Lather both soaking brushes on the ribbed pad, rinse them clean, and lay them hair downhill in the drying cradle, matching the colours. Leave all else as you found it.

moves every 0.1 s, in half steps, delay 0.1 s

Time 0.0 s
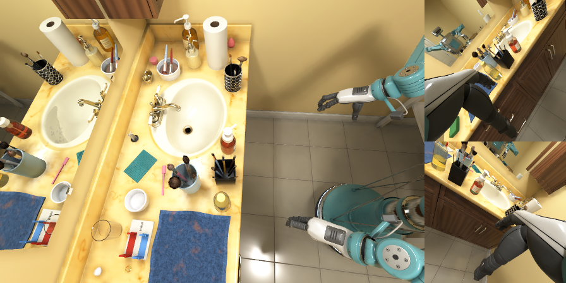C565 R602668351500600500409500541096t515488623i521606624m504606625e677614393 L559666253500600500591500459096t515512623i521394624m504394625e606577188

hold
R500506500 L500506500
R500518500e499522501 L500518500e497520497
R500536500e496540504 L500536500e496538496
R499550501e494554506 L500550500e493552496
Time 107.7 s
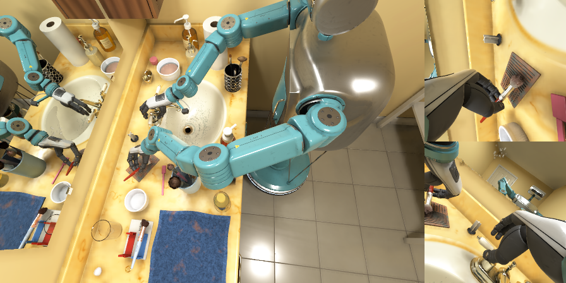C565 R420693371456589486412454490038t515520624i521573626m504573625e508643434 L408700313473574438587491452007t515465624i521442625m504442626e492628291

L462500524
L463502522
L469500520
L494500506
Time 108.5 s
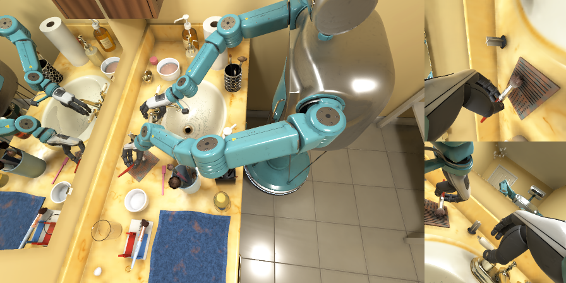C565 R420693371456589486412454490038t515520624i521573626m504573625e508643434 L403700317474574438587491452007t515465624i521442625m504442626e490631297

L533500479
L507500496
L479502513
L463502522
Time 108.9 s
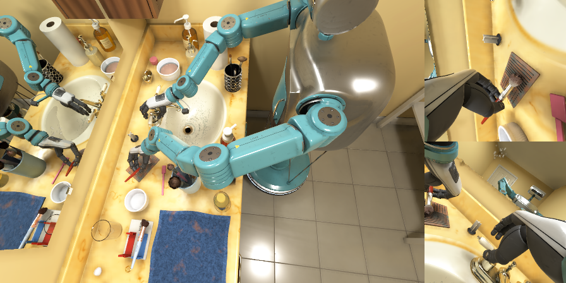C565 R420693371456589486412454490038t515520624i521573626m504573625e509643434 L409700313474574438587491452007t516465624i521442625m504443625e492628291

L462500524
L463500522
L466500520
L493500504
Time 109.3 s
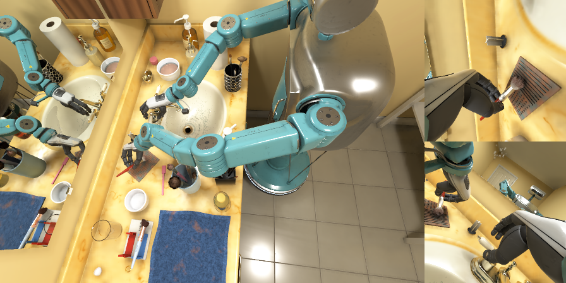C565 R420693371456589486412454490038t515520624i521573626m504573625e509643434 L401700318474574438587490452007t514465624i521443625m504442626e490631301

L521500487
L537502478
L538502476e510480453
L537502478e512480458
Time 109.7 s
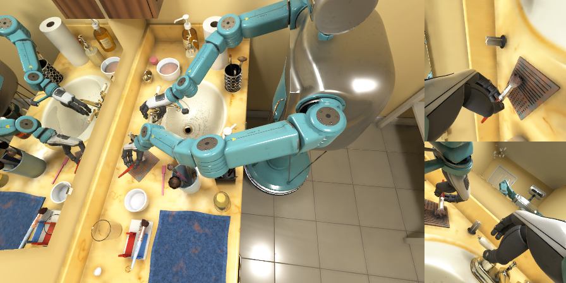C565 R420693371456589486412454490038t515520624i521573626m504573625e509643434 L403700317474574438587491452007t515465624i521442625m504442626e491631298

L531500480
L506500494
L482502510
L479502513
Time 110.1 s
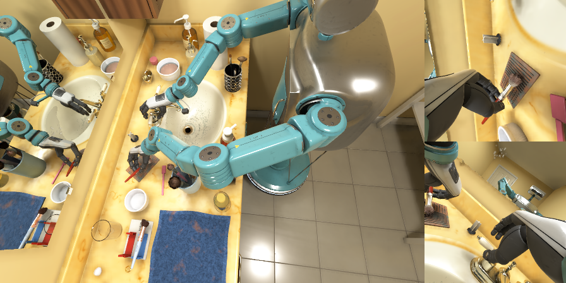C565 R420693371456589486412454490038t515520624i521573626m504573625e508643434 L408700313474574438587491452007t516465624i521442625m504443625e492628291

hold
hold
hold
L484500510
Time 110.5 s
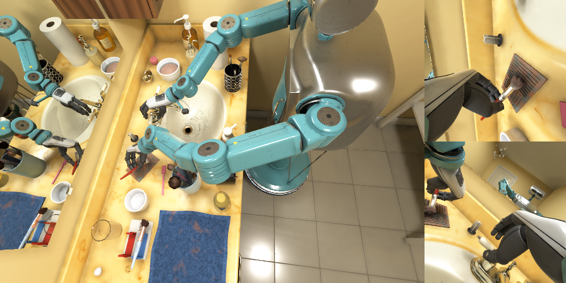C565 R420693371456589486412454490038t515520624i521573625m504573625e508643434 L406701315474574438587490452007t514465624i521443625m504442626e491629294

L470500518
L463500522t503482494i500509497m500509496
L469500520
L494502503
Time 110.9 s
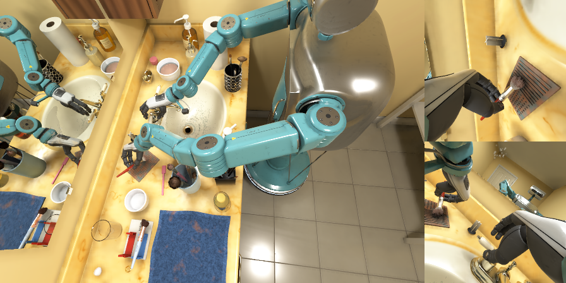C565 R419693371456589486412454490038t515520624i521573626m504573625e508643434 L401701318474574438587490452008t514465624i521443625m504442626e490631301

L520500486
L534502478
L538502476e509476458
L538502476e512480458
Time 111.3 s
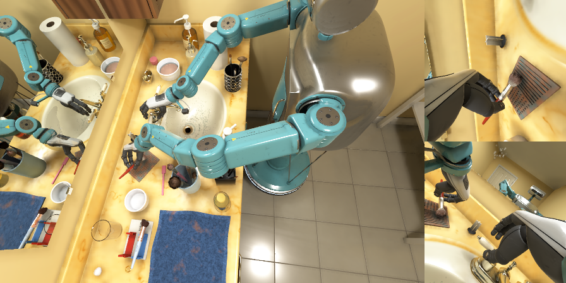C565 R420693371456589486412454490038t515520624i521573626m504573625e508643434 L403701316474574438587491452007t516465624i522442625m504443625e491631297

L533500479
L507500496
L479500513
L463502522
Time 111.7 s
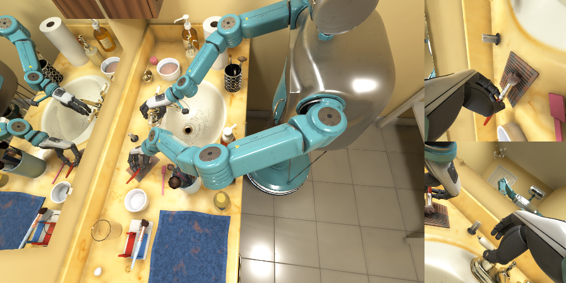C565 R420693371456589486412454490038t515520624i521573626m504573625e509643434 L409701313474574438587491452007t517465624i522442625m504443625e492628291

L462502524
L462500524
L467500521
L493500504
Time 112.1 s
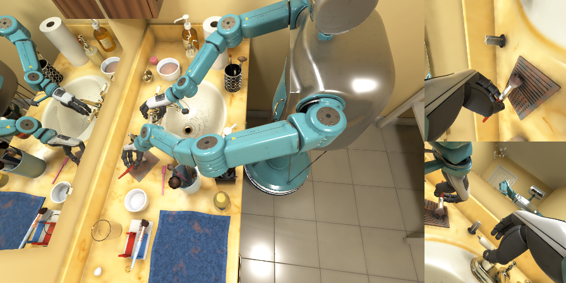C565 R420693371456589486412454490038t515520624i521573626m504573625e509643434 L401701318474574438587490452007t516465624i522443625m504443625e490632301

L520500486
L535502476
L538500476e510478453
L537500478e512478458
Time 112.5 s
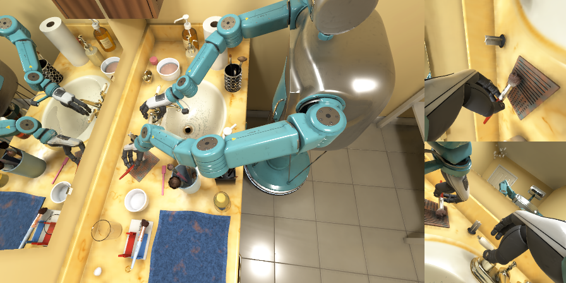C565 R420693371456589486412454490038t515520624i521573626m504573625e509643434 L403701316474574438587491452007t516465624i522442625m504443625e491631298

L533502479
L509502494
L479502513
L463500522
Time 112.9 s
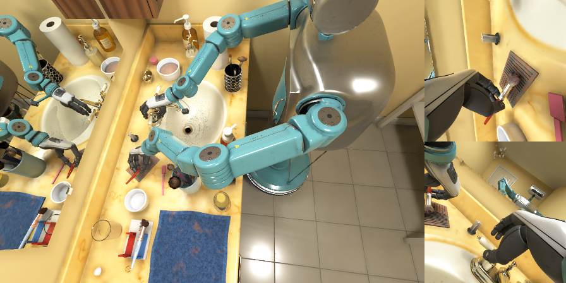C565 R420693371456589486412454490038t515520624i521573626m504573625e509643434 L409701313474574438587491452007t516465624i522442625m504443625e492628291

L462500524
L462500524
L467502521
L493502504
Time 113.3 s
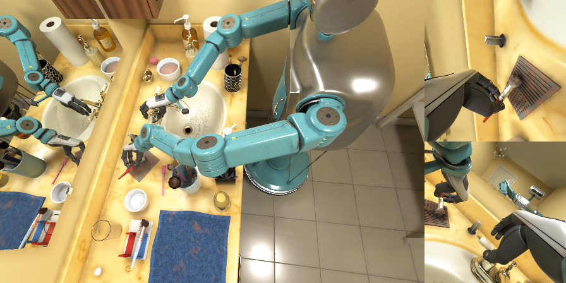C565 R420693371456589486412454490038t515520624i521573626m504573625e509643434 L401701318474574438587490452007t516465624i522443625m504443625e490632301

L520500486
L535500476e509476452
L538500476t500482493m501506497e510476453
L538502476
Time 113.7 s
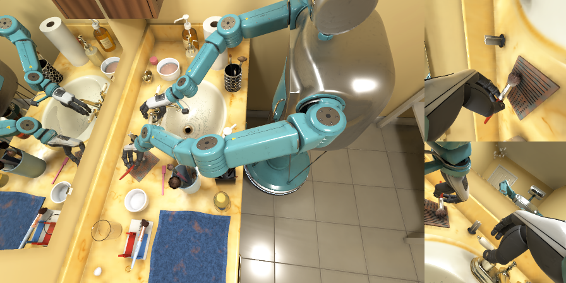C565 R420693371456589486412454490038t515520624i521573625m504573625e508643434 L403701316474574438587491452007t516465624i522442625m504443625e490630298

L533500479
L506500494
L477500514
L465502524
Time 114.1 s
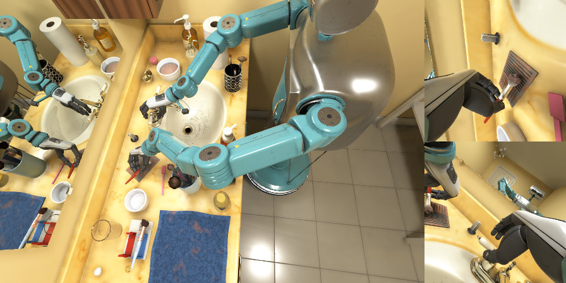C565 R420693371456589486412454490038t515520624i521573626m504573625e508643434 L408701313474574438587491452007t516464624i522442625m505442626e492628291

L462502524
L463500522
L469500520
L493502504
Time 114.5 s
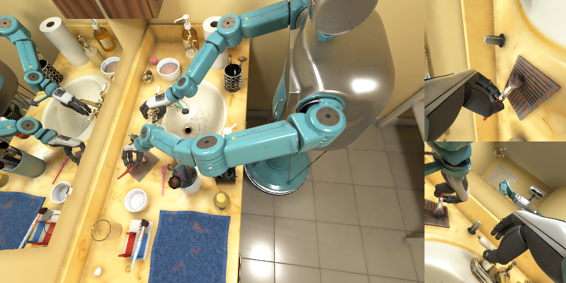C565 R420693371456589486412454490038t515520624i521573626m504573625e508643434 L401701317474574438587490452007t515464624i522442625m505441626e490632301

L520500486m500509496
L535500476e509476455
L537500475
L537502478
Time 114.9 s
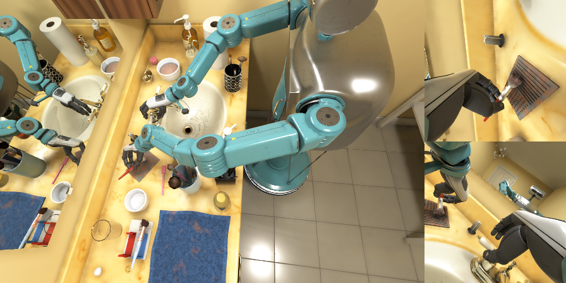C565 R419693371456589486412454490038t515520624i521573625m504573625e509643434 L403702316474574438587491452007t515464624i522442625m505442626e490630298

L531502480
L507500496
L482500510
L480500514
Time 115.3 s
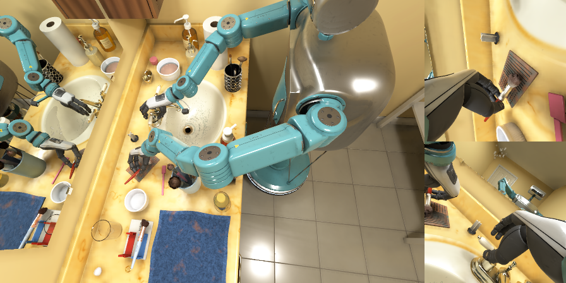C565 R420693371456589486412454490038t515520624i521573626m504573625e509643434 L408702312474574438587491452007t515464624i522442625m505442626e492628292

hold
hold
hold
L484502510
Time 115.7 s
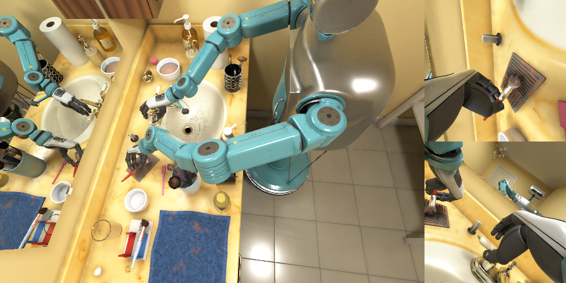C565 R420693371456589486412454490038t515520624i521573626m504573625e509643434 L406702314474574438587490452007t515465624i522443625m505442626e491629295

L470502518
L462500524
L467500521
L493500504t503482494
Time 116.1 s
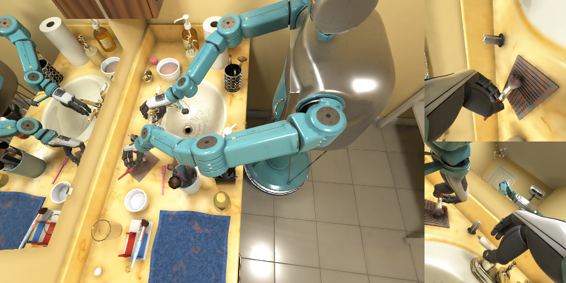C565 R419693371456589486412454490038t515520624i521573626m504573625e509643434 L401702317474574438587490452007t515465624i522443625m505442626e490632301

L523502486
L535500476e507476453
L538500476
L537502478
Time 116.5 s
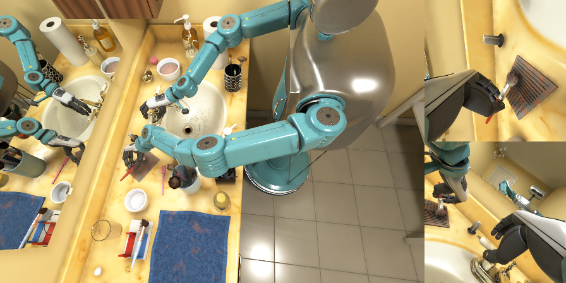C565 R420693371456589486412454490038t515520624i521573626m504573625e509643434 L403702316474574438587491452007t517464624i522442625m505443625e490631298

L533502479t500483494i498511496m500506497e514502455
L506500494
L479500513
L463500522
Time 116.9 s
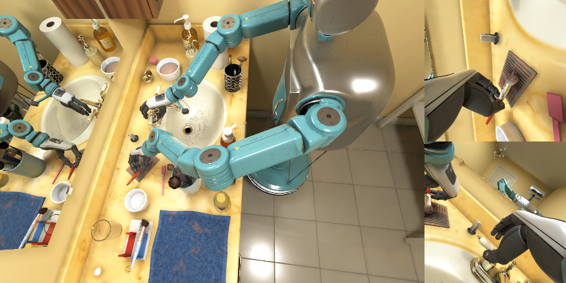C565 R420693371456589486412454490038t515520624i521573626m504573625e508643434 L408702312474574438587491452007t516464624i521442625m504443625e493630291

L462502524
L463502522
R499504499 L467500521
R490520496 L493500504
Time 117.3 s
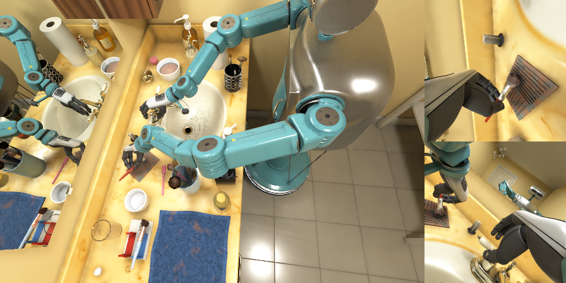C565 R420693371456589486412454490038t515520624i521573626m504573625e508643434 L401702317474574438587490452007t515465624i521442625m504443625e490633300

R483538494e510538468 L521500487
R493540493500494500500e513544482 L535500476
R510534496500488500500e511538509 L537500475
R520518503500480500500e508526537 L537500478
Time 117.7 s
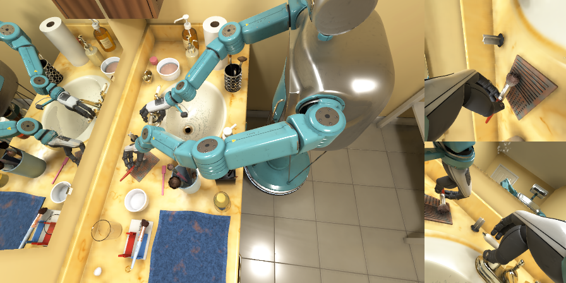C565 R418699370457589485411455489038t515520624i521573626m504573625e510649430 L403702316474574438587491452007t515464624i521442625m504443625e491632297

R528510506500474500500e505518554 L533502482
R530502510500470500500e504504558 L507502496
R527496513499472499500 L482496513
R520480509499482499500i500498500 L474472528
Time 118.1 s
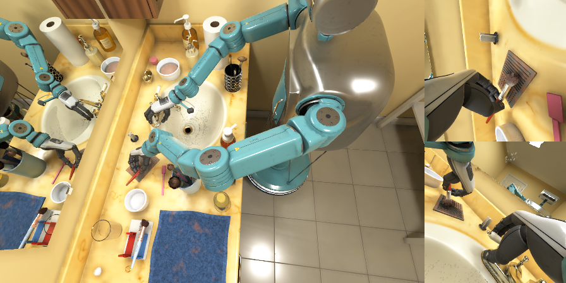C565 R423701371459589478415455473039t515520624i521574626m504575625e511653440 L408703312474574438587491452007t515464624i520442625m504443625e493630291

R513460507i500499500m499497500 L484448535500498500500
R513438518m499496500 L512442541501486501500e491464525
R511426534i500501500m500499500 L541456550504472501500
R503420551 L566480564507458501500
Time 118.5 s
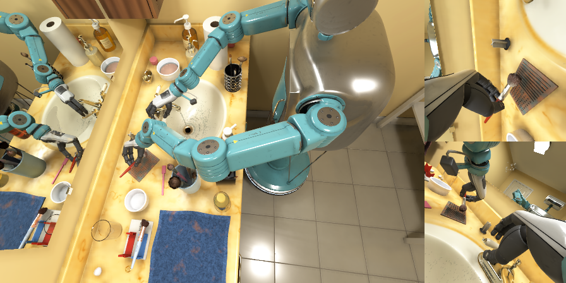C565 R426694373462589475417455467037t515520624i521573626m504573626e511647448 L406694319476574437589491456007t515465624i520442625m504443625e491627296

R494416559500500500500e501432555 L583500575510450501500
R488414562m500501500e505424551 L590520580510452504500
R488416562 L593534577507458507500
R488428556 L591548576506468509500
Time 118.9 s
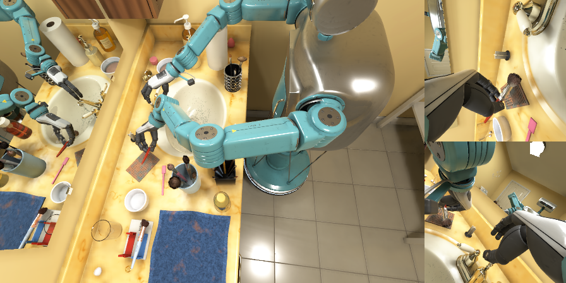C565 R426676385461589475417455467038t515520624i521573626m504573625e511634460 L423693334495578437599495486007t515465624i520442625m504443625e489626306

R491444545 L589558575504474513500e500538565
R494468525 L583558581503476517500e504542578
L576550588501478521500e511550593
L564540597500474523500
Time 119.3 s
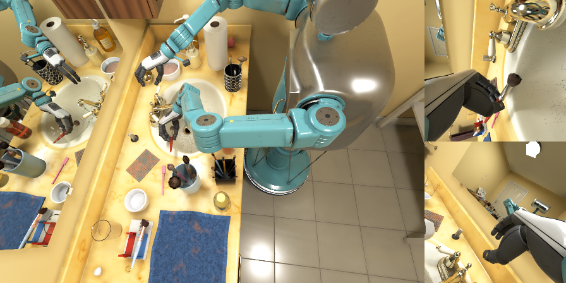C565 R424664394462589475417455467038t515520624i521574626m504573625e513623466 L442704351500580440600505507007t515465624i520442625m504443625e488634320

L547528602500472523500e540568618
L515516586500478514500e546564601
L486508559500486508500e543548575
R499500499 L480504525t500482493m500505498e527524541
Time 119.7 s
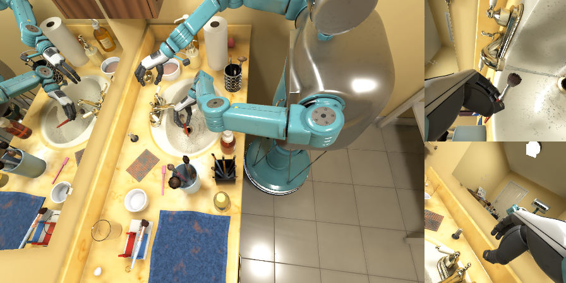C565 R424664395462589475417455467038t515520624i521574626m504573625e513623466 L451710371500580440595519525007t515465624i520442625m504443625e496647343

L490502507e510508513
hold
hold
hold
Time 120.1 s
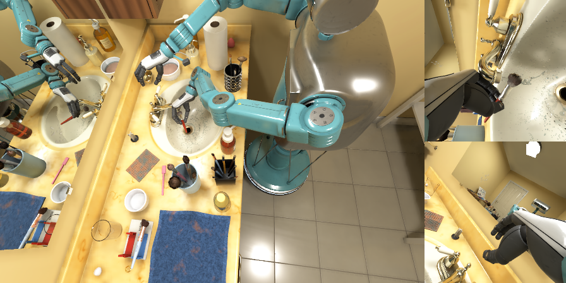C565 R424664394462589475417455467038t515520624i521574626m504573625e513623466 L449711375500580439594521528007t515464624i520442625m504442625e499650348

hold
hold
hold
hold
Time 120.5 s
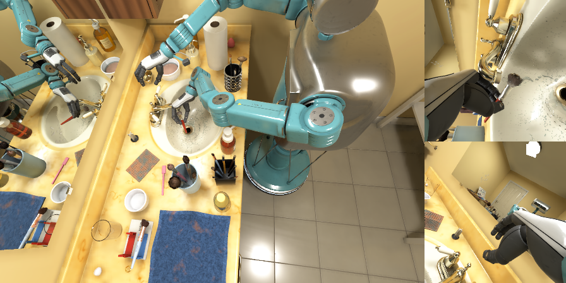C565 R424664394462589475417455467038t515520624i521574626m504573625e513623466 L449711375500580440594521527007t515464624i520442625m504442625e499650348

hold
hold
hold
hold
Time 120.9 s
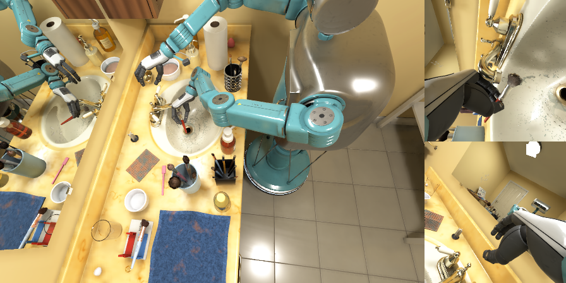C565 R424664394462589475417455467038t515520624i521574626m504573625e513623466 L449711375500580440594521527007t515464624i520442625m504442625e499650348

hold
hold
hold
hold
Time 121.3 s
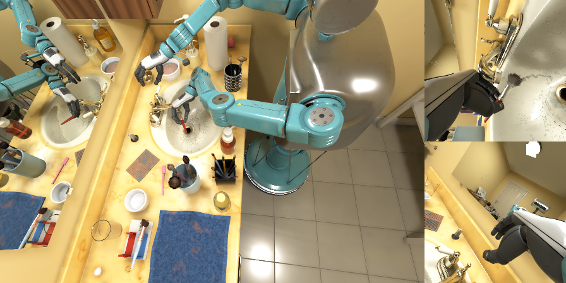C565 R424664394462589475417455467038t515520624i521574626m504573625e513623466 L449711375500580440594521527007t515464624i520442625m504442625e499650348

hold
hold
hold
hold
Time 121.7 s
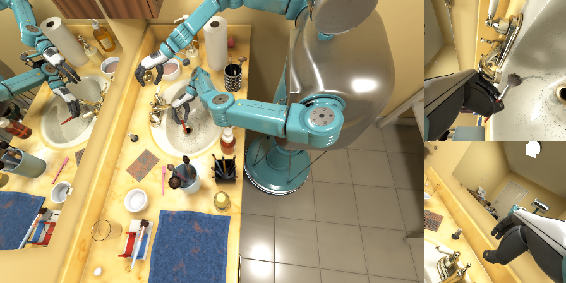C565 R424664394462589475417455467038t515520624i521574626m504573625e513623466 L449711375500580440594521527007t515464624i520442625m504442625e499650348

hold
hold
hold
hold
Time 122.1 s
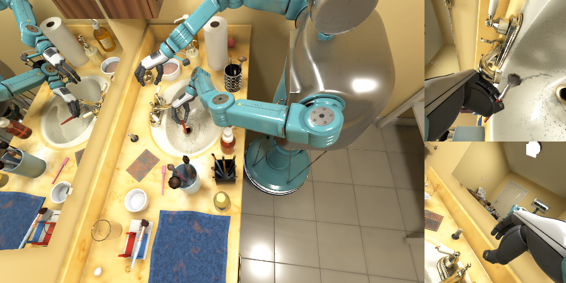C565 R424664394462589475417455467038t515520624i521574626m504573625e513623466 L449711375500580440594521527007t515464624i520442625m504442625e499650348

hold
hold
hold
hold
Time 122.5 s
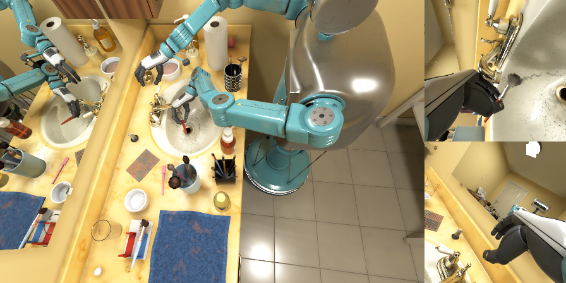C565 R424664394462589475417455467038t515520624i521574626m504573625e513623466 L449711375500580440594521527007t515464624i520442625m504442625e499650348

hold
hold
hold
hold
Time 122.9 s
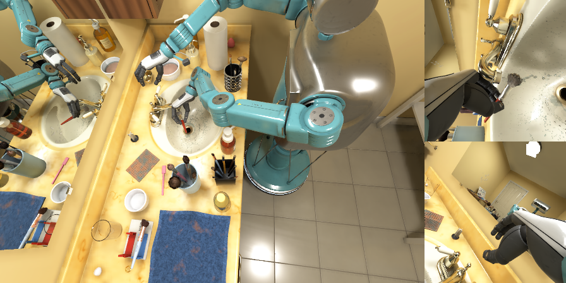C565 R424664394462589475417455467038t515520624i521574626m504573625e513623466 L449711375500580440594521527007t515464624i520442625m504442625e499650348

hold
hold
hold
hold
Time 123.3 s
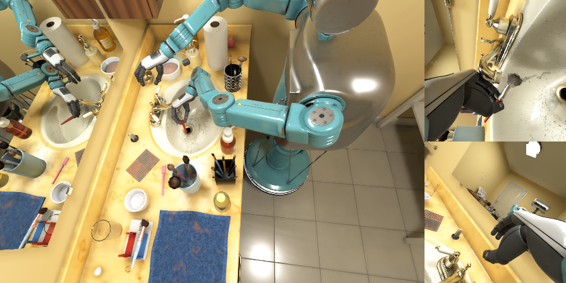C565 R424664394462589475417455467038t515520624i521574626m504573625e513623466 L449711375500580440594521527007t515464624i520442625m504442625e499650348

hold
hold
hold
hold
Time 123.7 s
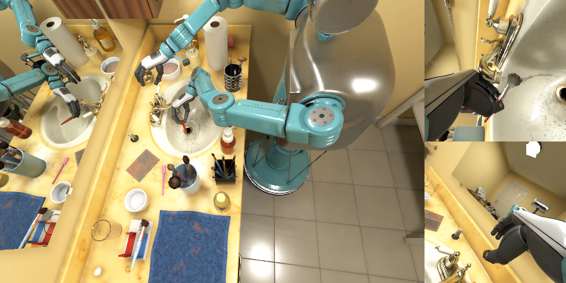C565 R424664394462589475417455467038t515520624i521574626m504573625e513623466 L449711375500580440594521527007t515464624i520442625m504442625e499650348

hold
hold
hold
hold
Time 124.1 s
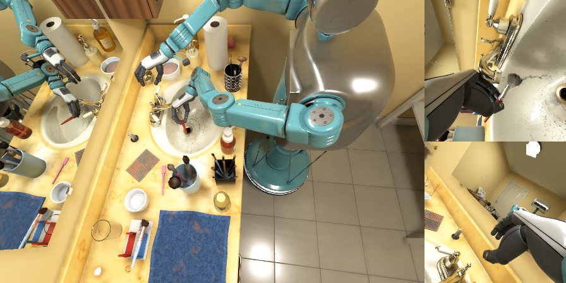C565 R424664394462589475417455467038t515520624i521574626m504573625e513623466 L449711375500580440594521527007t515464624i520442625m504442625e499650348

hold
hold
hold
Lm500505499
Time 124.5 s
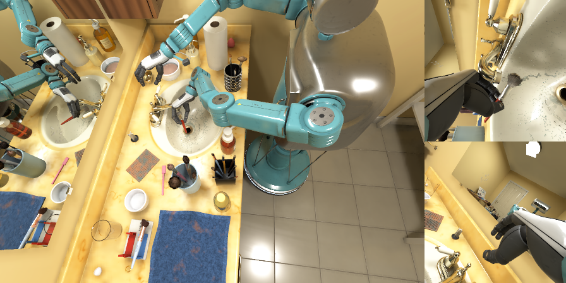C565 R424664394462589475417455467038t515520624i521574626m504573625e513623466 L449711375500580440594521527007t515464624i520442625m504442625e499650348

hold
hold
hold
Lt501483494i500512495
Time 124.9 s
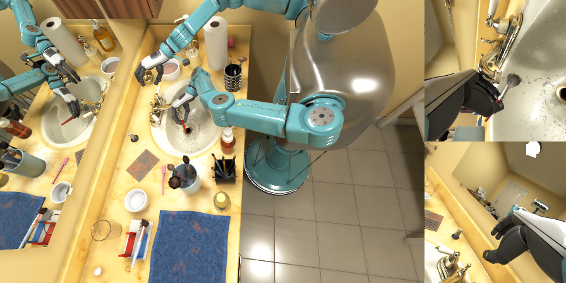C565 R424664394462589475417455467038t515520624i521574626m504573625e513623466 L449711375500580440594521527007t514464624i520442625m504442626e499650348

hold
hold
hold
hold
